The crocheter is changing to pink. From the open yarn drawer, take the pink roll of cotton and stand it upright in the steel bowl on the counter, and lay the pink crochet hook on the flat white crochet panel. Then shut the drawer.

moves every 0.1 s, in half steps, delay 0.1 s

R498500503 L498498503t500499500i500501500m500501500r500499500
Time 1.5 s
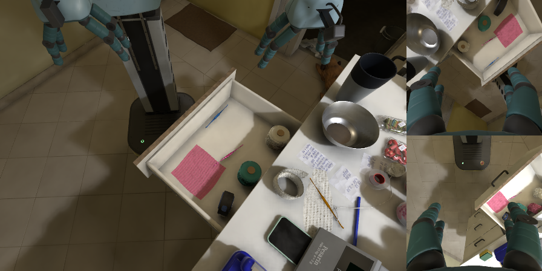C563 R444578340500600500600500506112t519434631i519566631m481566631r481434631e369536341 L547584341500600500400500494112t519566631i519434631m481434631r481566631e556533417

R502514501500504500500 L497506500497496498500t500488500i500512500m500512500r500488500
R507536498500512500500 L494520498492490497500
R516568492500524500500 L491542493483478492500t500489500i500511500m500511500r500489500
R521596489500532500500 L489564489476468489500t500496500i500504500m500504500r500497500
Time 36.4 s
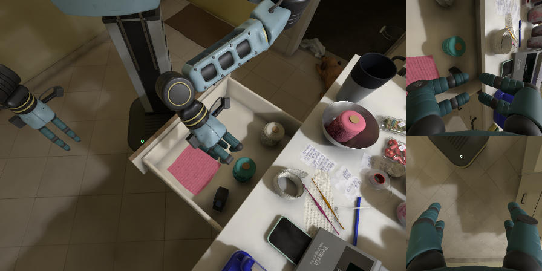C563 R389644330500600500575500434112t519434631i519566631m481566631r481434631e325558358 L512629302552578465551439440013t519515609i519485609m481485609r481515609e544571368

L375516563532552472500e425494434
L377522561530554470500e414470428
L381526559532554469500e396456425
L382532558532554469500e380460430
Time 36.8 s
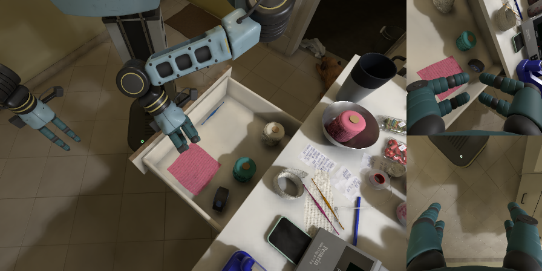C563 R389644330500600500575500434112t519434631i519566631m481566631r481434631e325558358 L491632312554575462519446418013t519515609i519485609m481485609r481515609e533571357

L387540554535554469500e373480442
L391548552535554469500e376504457
L396554549533554470500e382524472
L400560547533556470500e388536484
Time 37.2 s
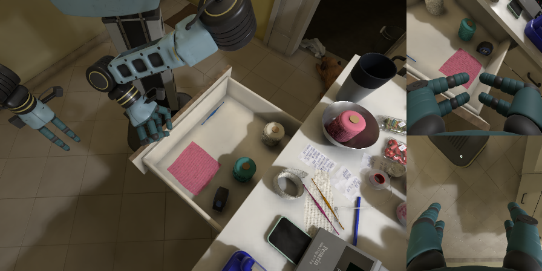C563 R389644330500600500575500434112t519434631i519566631m481566631r481434631e325558358 L471639321556572459481463409013t519515609i519485609m481485609r481515609e512566347

L406566543532556472500e391538494
L413570541532554472500
L426572534528548474500
L442574526524542478500
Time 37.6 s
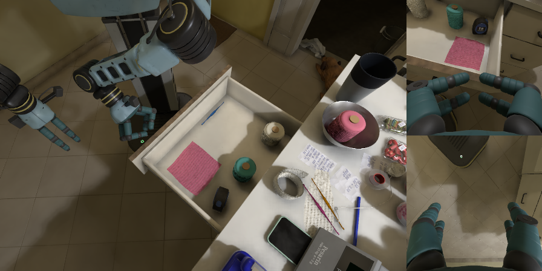C563 R389644330500600500575500434112t519434631i519566631m481566631r481434631e325558358 L455651328555570455448487416013t519515609i519485609m481485609r481515609e493573345

L470580510515530487500e458552518
L495582496509518495500
L513576487
L518560486502502501500
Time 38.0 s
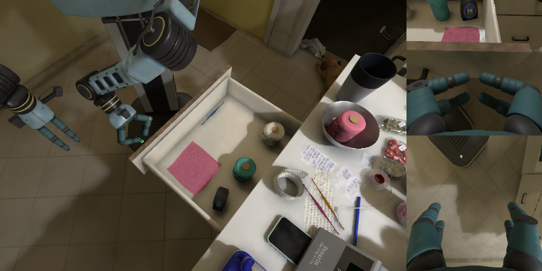C563 R389644330500600500575500434112t519434631i519566631m481566631r481434631e325558358 L450664329554570453434500425013t519515609i519485609m481485609r481515609e483581348

L513538493
hold
hold
hold
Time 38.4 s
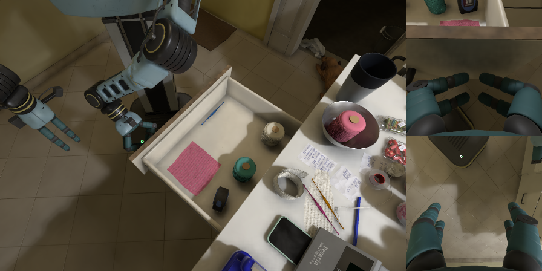C563 R389644330500600500575500434112t519434631i519566631m481566631r481434631e325558358 L452671328553570453434500425013t519515609i519485609m481485609r481515609e483585349

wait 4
L503500500
hold
hold
hold
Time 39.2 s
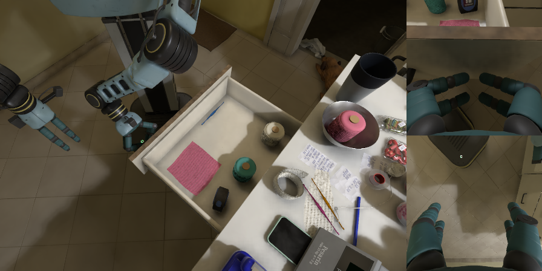C563 R389644330500600500575500434112t519434631i519566631m481566631r481434631e325558358 L452671327553570453434500425013t519515609i519485609m481485609r481515609e483585349

hold
L511498496
L520498488
L532498475
L543498465
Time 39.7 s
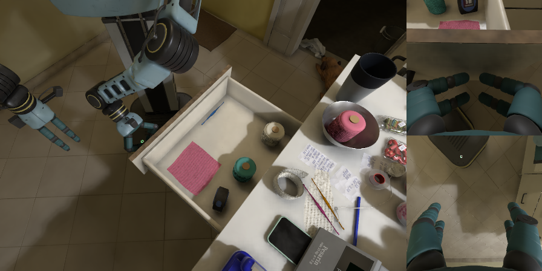C563 R389644330500600500575500434112t519434631i519566631m481566631r481434631e325558358 L453671327553570453434500425013t519515609i519485609m481485609r481515609e484585349

L564498446
L581498431
L595498420
L599498415
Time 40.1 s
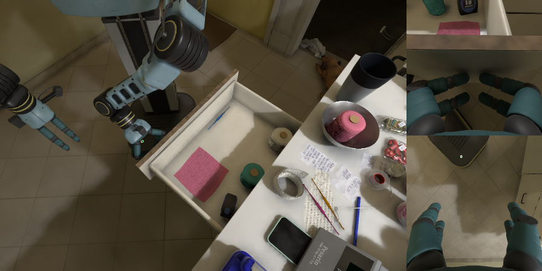C563 R389644330500600500575500434112t519434631i519566631m481566631r481434631e325558358 L462671319553570453434500425013t519514609i519485609m481485609r481515609e490582347

L599498415
L599498415i500500501e563488503
L601496416e562500508
L602496414t500501501
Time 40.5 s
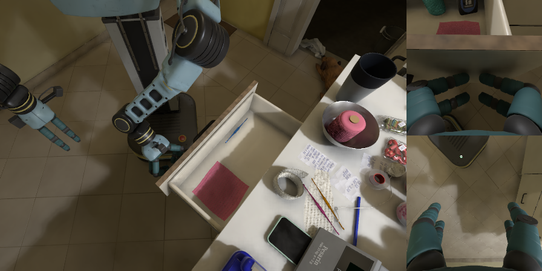C563 R389644330500600500575500434112t519434631i519566631m481566631r481434631e325558358 L478671305553571453434500425012t519514609i519485609m481485609r481515609e501579347

L602496414
L601498416
L595498420
L592496424
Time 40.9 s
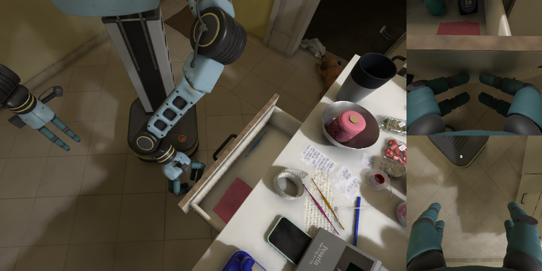C563 R389644330500600500575500434112t519434631i519566631m481566631r481434631e325558358 L494671290553571453434500425012t519514609i519486609m481485609r481515609e509578348

L582496430e517516511
L573496438e513522510
L561498451t500500501
L551498461
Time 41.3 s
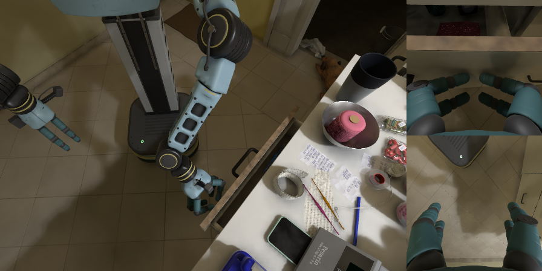C563 R389644330500600500575500434112t519434631i519566631m481566631r481434631e325558358 L508671278553571454434500425013t519515609i519486609m481485609r481515609e512580350

L540498471
L534498476
L526498482
L521498486
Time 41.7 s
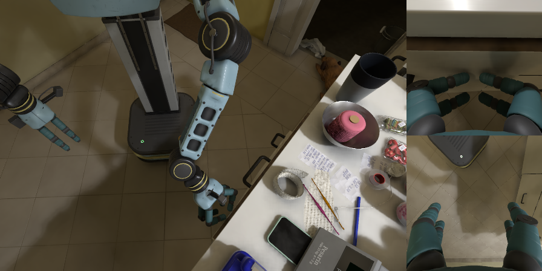C563 R389644330500600500575500434112t519434631i519566631m481566631r481434631e325558358 L516671271553571453434500425013t519515610i519486609m481485609r481515609e512582350

L515500491
L511500493
L508500496
L508498496
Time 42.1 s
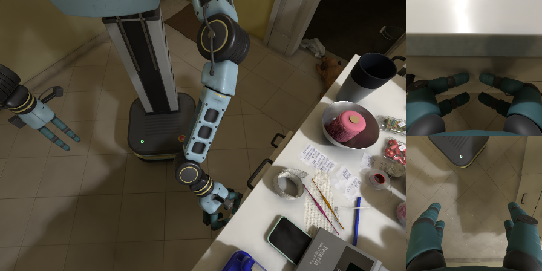C563 R389644330500600500575500434112t519434631i519566631m481566631r481434631e325558358 L519671269553570453434500425013t519515610i519485609m481485609r481515609e512583350

L508498496t500500499
Li500500499
L505498496
L505498496
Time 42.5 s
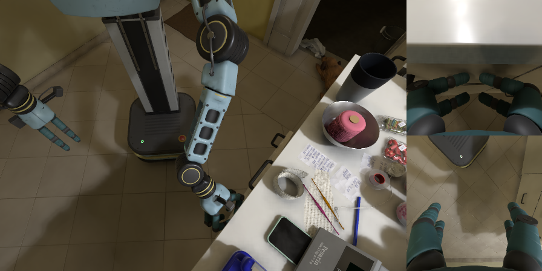C563 R389644330500600500575500434112t519434631i519566631m481566631r481434631e325558358 L520671268553570453434500425012t519515609i519486609m481485609r481515609e511584350

hold
Lt500501501i500500501
hold
hold
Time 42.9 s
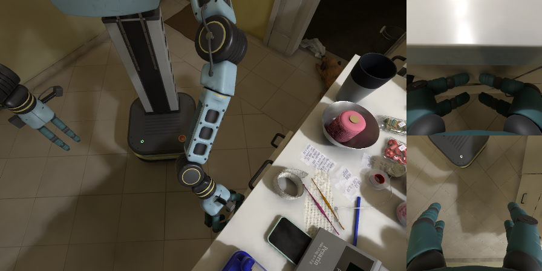C563 R389644330500600500575500434112t519434631i519566631m481566631r481434631e325558358 L520671268553570453434500425012t519514608i519485608m481485609r481515609e511584350

L489496514t500514502i500487502m500489501r500511501
L470494530t500517503i500484503r500512501
L446484550t500516503i500485503
L433466560t500504501i500495501m500495501r500505501
L426450569t500500499
